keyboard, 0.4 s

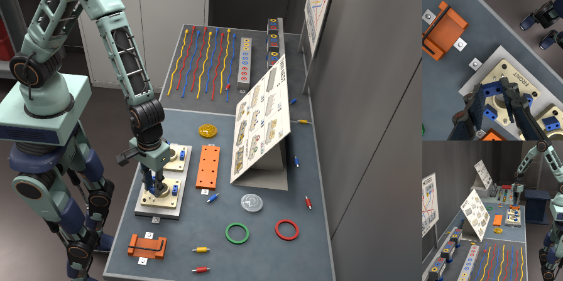R -129 888 704, 0 100 0, -79 0 62, 27. Base. Camera 1001, 3 70 71, 100 -4 0

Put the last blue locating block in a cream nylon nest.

> a9 f18 w6 q1 x16
